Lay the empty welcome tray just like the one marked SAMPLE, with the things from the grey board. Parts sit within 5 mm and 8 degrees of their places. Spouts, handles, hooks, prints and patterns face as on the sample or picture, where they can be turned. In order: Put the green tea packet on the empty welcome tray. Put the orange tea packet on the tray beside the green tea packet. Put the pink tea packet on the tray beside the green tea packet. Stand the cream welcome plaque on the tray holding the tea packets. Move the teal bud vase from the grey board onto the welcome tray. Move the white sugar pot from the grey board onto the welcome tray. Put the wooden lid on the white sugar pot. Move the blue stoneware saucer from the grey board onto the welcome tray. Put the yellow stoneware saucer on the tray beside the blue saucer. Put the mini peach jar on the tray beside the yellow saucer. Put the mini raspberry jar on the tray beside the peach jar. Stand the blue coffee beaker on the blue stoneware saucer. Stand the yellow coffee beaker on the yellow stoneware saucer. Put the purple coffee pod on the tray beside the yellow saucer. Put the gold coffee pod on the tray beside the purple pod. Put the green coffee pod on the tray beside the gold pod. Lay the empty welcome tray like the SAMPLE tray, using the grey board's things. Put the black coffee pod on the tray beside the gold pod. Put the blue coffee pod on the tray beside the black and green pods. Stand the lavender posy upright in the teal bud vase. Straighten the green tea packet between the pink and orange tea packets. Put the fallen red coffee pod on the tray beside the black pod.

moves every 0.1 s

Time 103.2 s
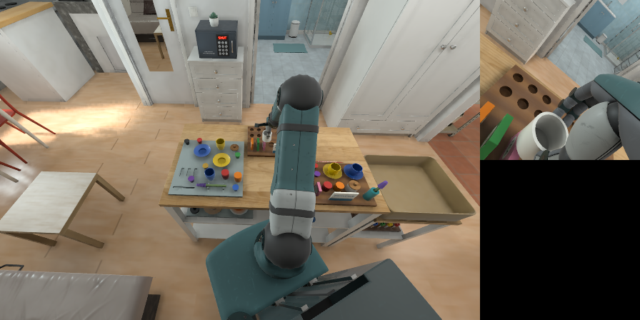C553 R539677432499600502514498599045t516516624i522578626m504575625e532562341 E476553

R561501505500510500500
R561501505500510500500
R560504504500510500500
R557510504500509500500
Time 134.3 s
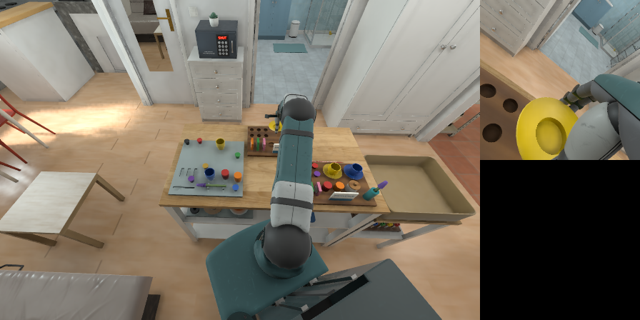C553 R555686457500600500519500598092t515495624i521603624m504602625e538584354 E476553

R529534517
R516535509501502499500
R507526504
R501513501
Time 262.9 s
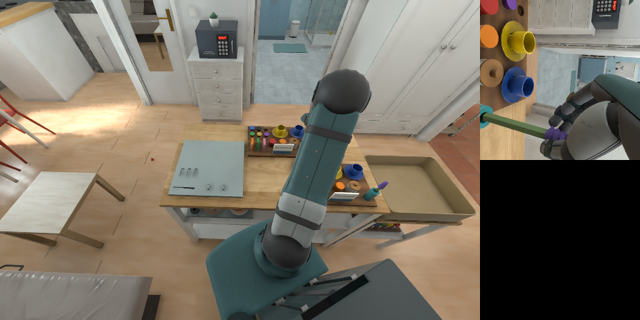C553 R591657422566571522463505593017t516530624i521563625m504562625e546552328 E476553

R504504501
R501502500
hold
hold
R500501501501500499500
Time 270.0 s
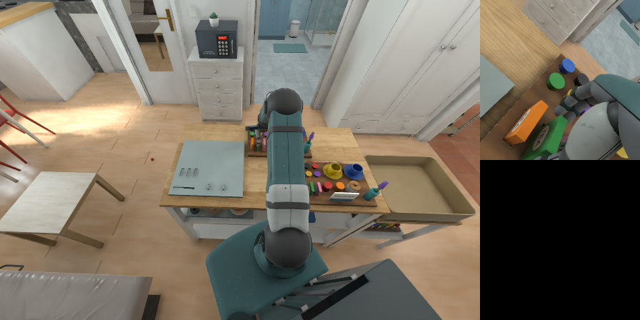C553 R524694432499598480503520598059t515510624i521583626m504584626e526575351 E476553

Rt500507500i500495500m500495500
hold
Rm500495500
Rt500504500i500495500m500494500
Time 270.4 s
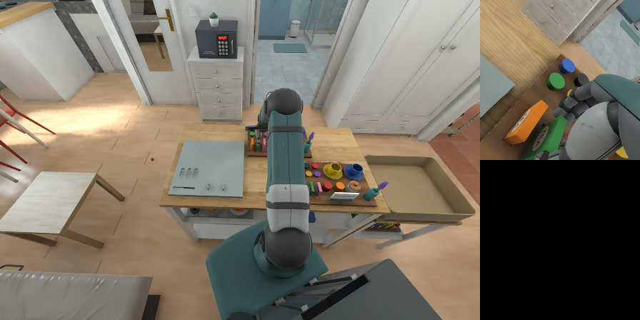C553 R524694432499598480503520598049t515515624i521579626m504579626e526575351 E476553

Rt499500500i500499500m500499500
Rt500502500i500499500
hold
Rt500504500i500498500m500499500
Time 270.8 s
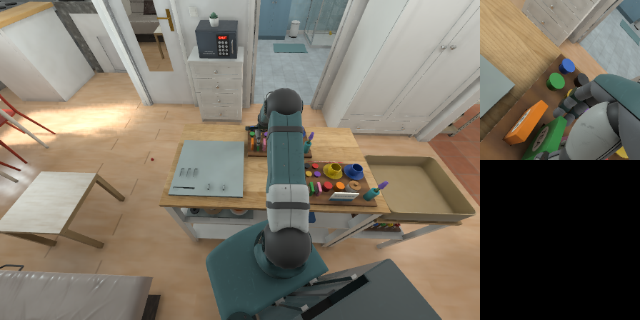C553 R524694432499598480503520598049t515515624i521579626m504579626e526575351 E476553

hold
hold
R500495500
R500490499502500500500
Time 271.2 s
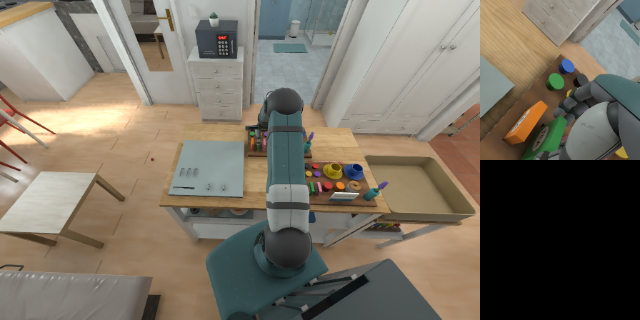C553 R524692432499598480503520598049t515515625i522579626m504579626e526575350 E476553

R500489498506500500500
R500492498511500500500
R500495497513500500500
R501496497513500500500
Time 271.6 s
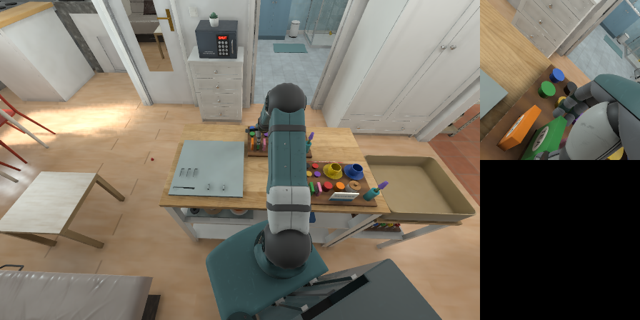C553 R524689432499600495504505600049t515515625i522579626m504579626e526570347 E476553

R501501498509500500500
R500505499
R500505500501500500500
R500502500
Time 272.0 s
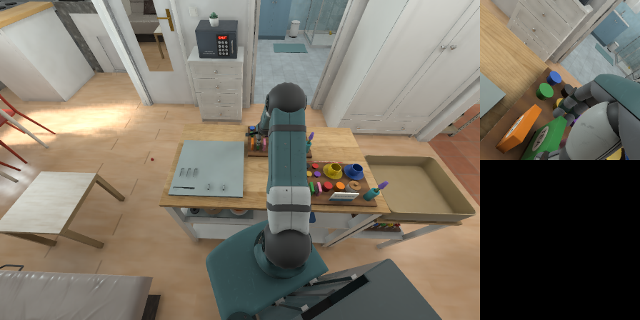C553 R524691431499600501504499600049t515515625i522579626m504579626e526569347 E476553

hold
hold
R500502500
R501502500
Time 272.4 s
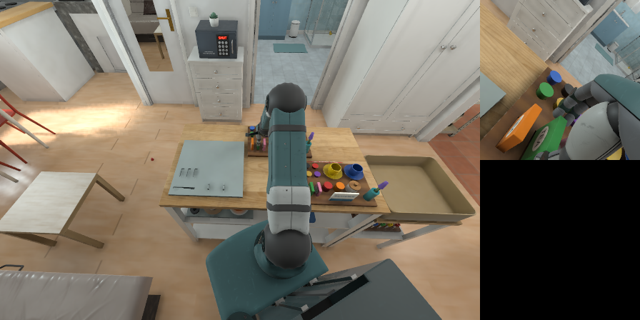C553 R524691431499600501504499600049t515515625i522579626m504579626e526569347 E476553

R501502500
hold
hold
hold
R500507500
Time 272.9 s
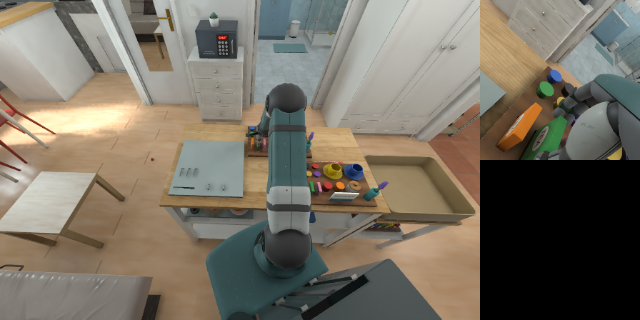C553 R524692431499600501504499600049t515515625i522579626m504579626e526570348 E476553

R500514500
R500512500
hold
R500501500
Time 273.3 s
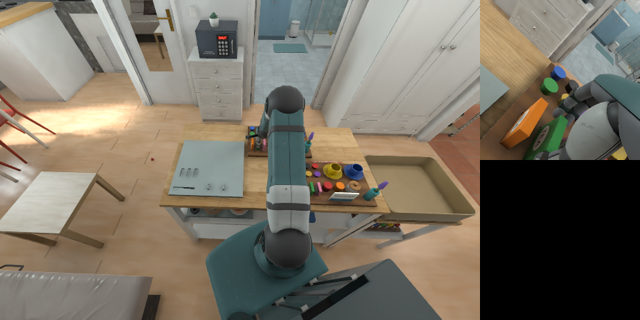C553 R524695431499600501504499600049t515515625i522579626m504579626e526572349 E476553

Rt501503499i499498499m500499499
Rt501502500i499499500
Rt500501500i500499500m500499500
Rt500499500i501501500m500501500
Rt500497500i501503500m500504500
Rt500496500i500504500m500505500
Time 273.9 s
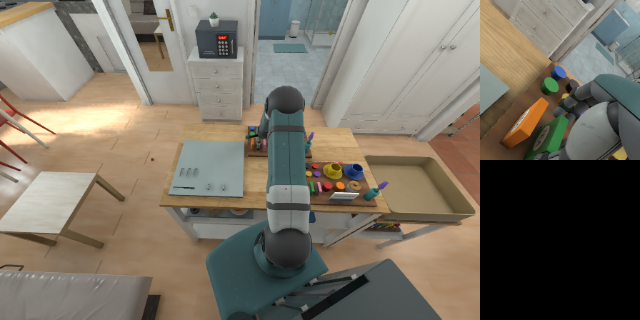C553 R524695431499600501504499600053t515513624i522580626m504581625e526572349 E476553

hold
Rt500499500
hold
R500498500
R500491500
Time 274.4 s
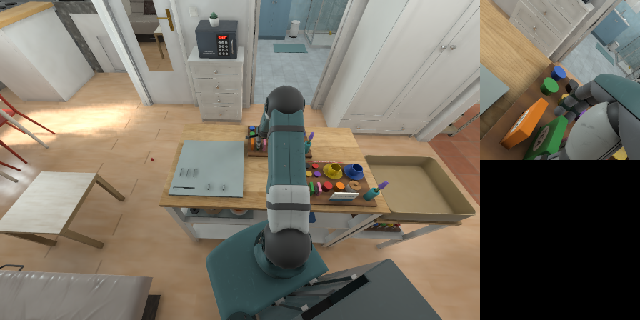C553 R524695431499600501504499600057t515511624i521583626m504583625e526572349 E476553

R499482499m500499500
R495471493500498499500
R489463486501495498500
R479465473502490496500
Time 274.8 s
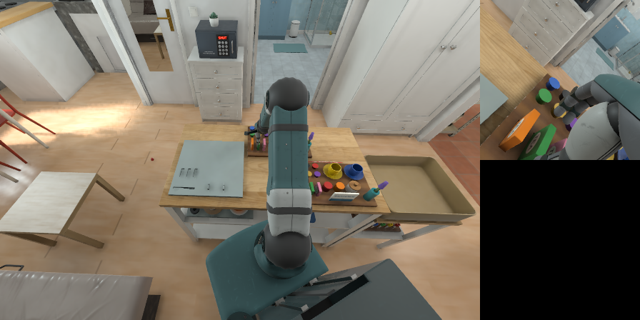C553 R521683428501600503499497600057t515511624i521583626m504582626e525564344 E476553

R471471462503487494500
R466476456503484493500
R465477455504483493500
R465477455504483493500
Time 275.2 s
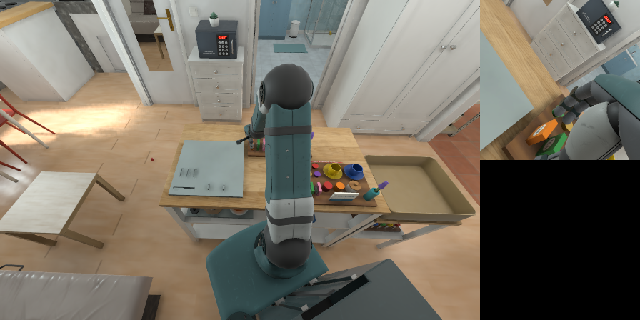C553 R509673410510599510477493597057t515511624i521583626m504582626e520551331 E476553

R465477455504482493500
R465477455504482493500
R465477455504482493500
R466477456504482494500
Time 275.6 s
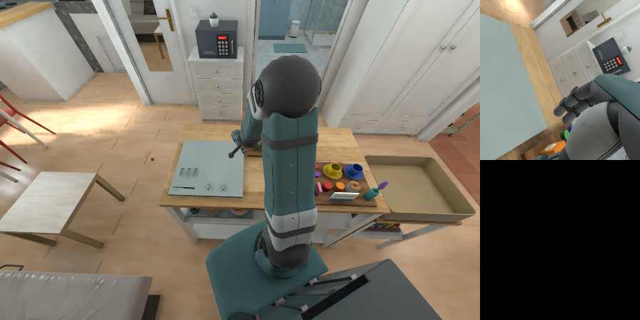C553 R496663393516597519452491587057t515511624i521583626m504582626e516541315 E476553

R466478457505481494500
R468480459505482494500
R471482462504483495500
R477486471503487496500
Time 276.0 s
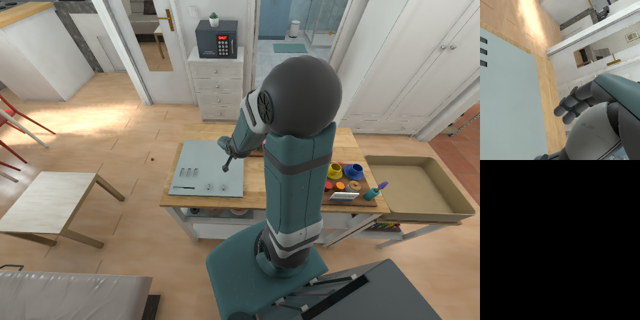C553 R484655377518594530432490573057t515511624i521583626m504582626e515534299 E476553

R483490481502491498500
R490495491501495499500
hold
hold
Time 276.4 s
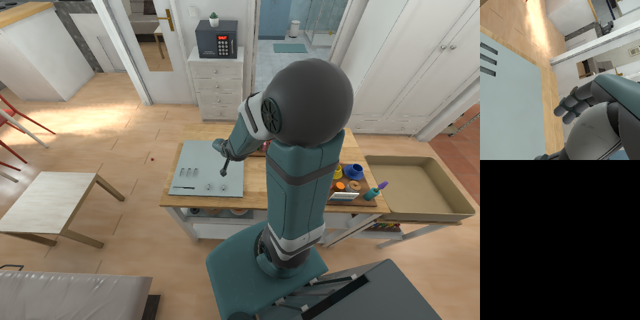C553 R481653374517593533427490568057t515511624i521583626m504582626e516533294 E476553

hold
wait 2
E507499
E527498
E558497
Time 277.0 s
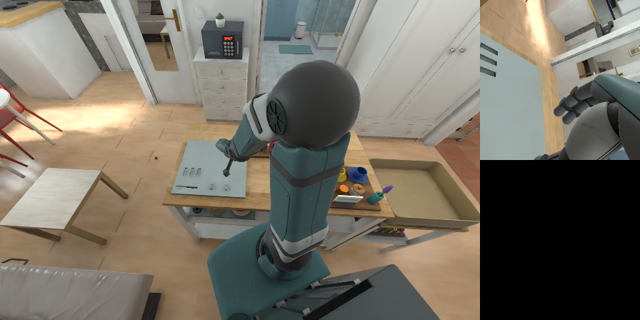C552 R485653374518593532429490570057t515511624i521583626m504582626e517533294 E478553

E592495
E623493
E644492
E655491
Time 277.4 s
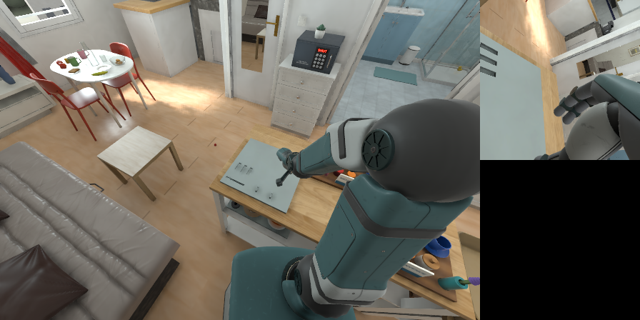C551 R546653366530593521465490593057t515511624i521583626m504582626e542533279 E503551

E653491
E639492
E614493
E579496
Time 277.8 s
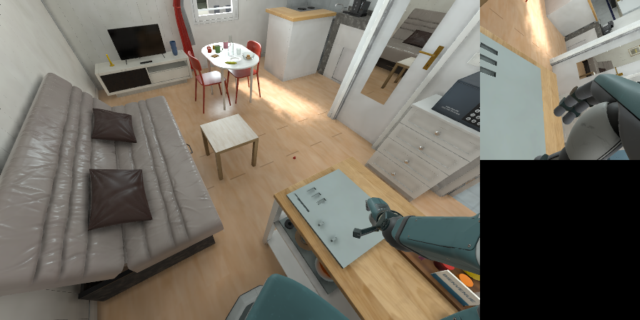C549 R618654308537593499528490595057t515511624i521583626m504582626e562534241 E540549

hold
hold
hold
hold
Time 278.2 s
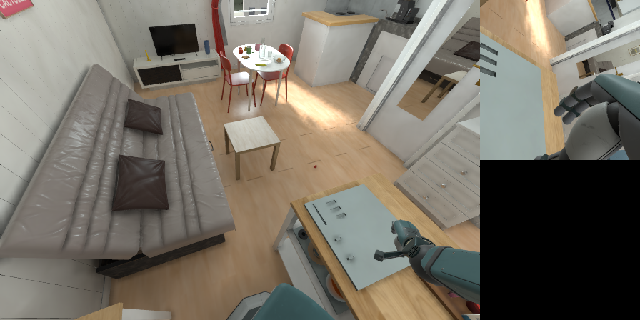C549 R625654295537593495538490592057t515511624i521583626m504582626e563534234 E546549

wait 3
B499500498
B498500493
B496500484
B493500473
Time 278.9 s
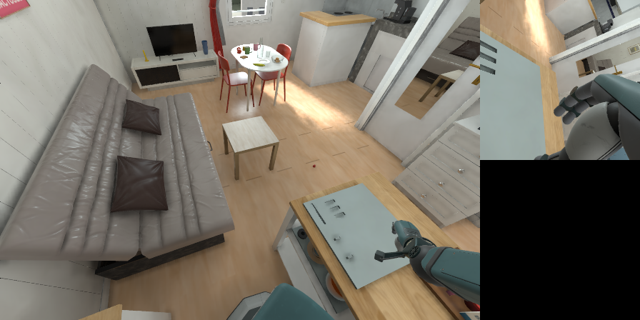C549 R625654295537593495538490592057t515511624i521583626m504582626e563534234 E546549

R500500499 B490500463
B487501455
R500500499 B485501447
B483501440
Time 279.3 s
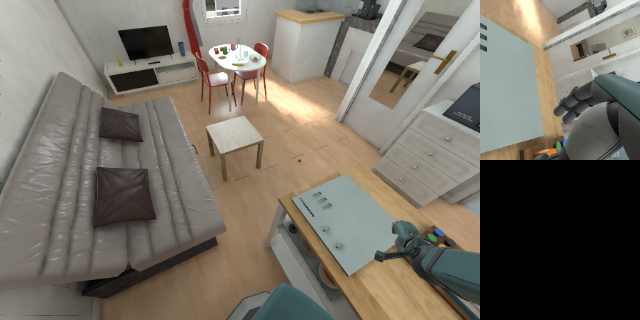C549 R625654294537593495538490592057t515511624i521583626m504582626e563534234 E546549

B482501433
B480501428
R501500499500501500500 B478502422
B477502418
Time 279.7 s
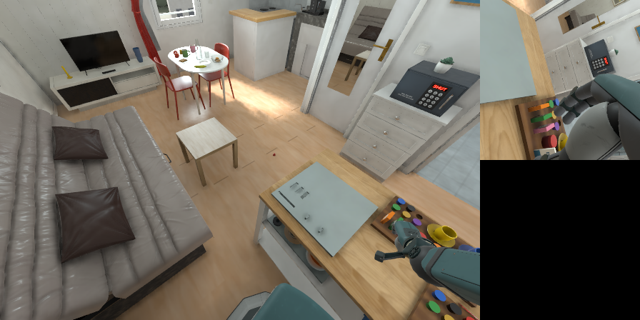C549 R625654294536593495539490592057t515511624i521583626m504582626e563534234 E546549

B477502415
R500500500500500500500 B476502415
B476502414
B476502413
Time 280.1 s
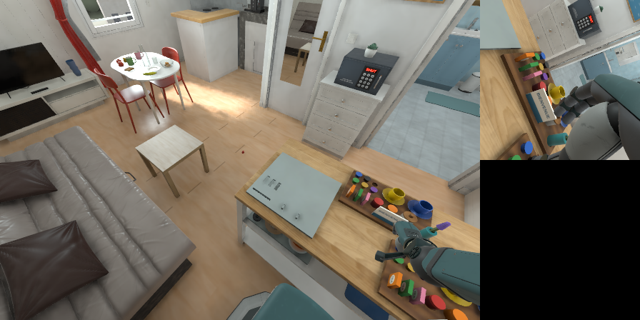C549 R625654294536593495539490591057t515511624i521583626m504582626e563534234 E546549

B477502415
B477502418
B478502422
B479502426
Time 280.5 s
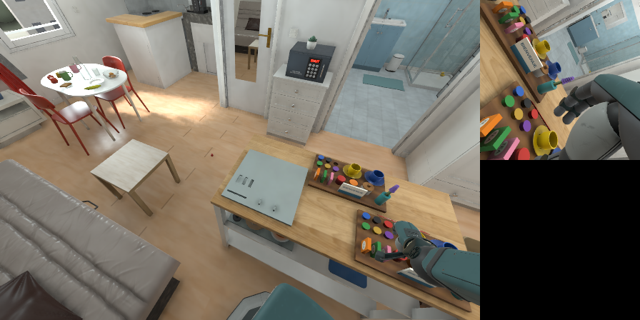C549 R625654294536593495539490591057t515511624i521583626m504582626e562534233 E546549

R500500500 B481502432
B483501439
B485501447
R500500500 B487501454
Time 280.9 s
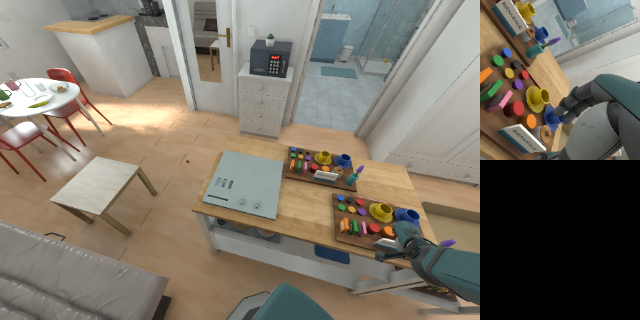C549 R625654294536593495539490591057t515511624i521583626m504582626e563534233 E546549

B490501462
R500500501 B492501471
R500500501 B495501480
B497501490
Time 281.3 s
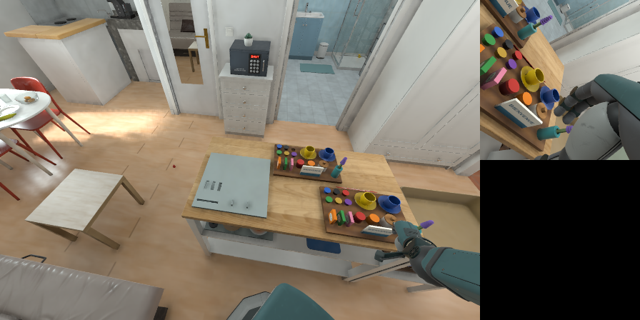C549 R625654294536593495539490592057t515511624i521583626m504582626e563534234 E546549

R499500500 B500501493
B502501489
B505501478
R501500500 B507501466
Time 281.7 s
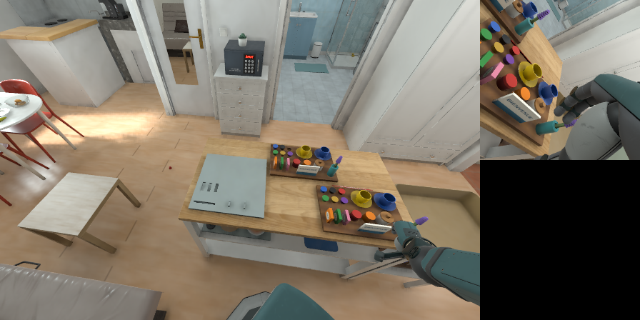C549 R625654294536593495539489592057t515511624i521583626m504582626e563534234 E546549

B508500455
R501500500 B510500445
B511500438
B513500431
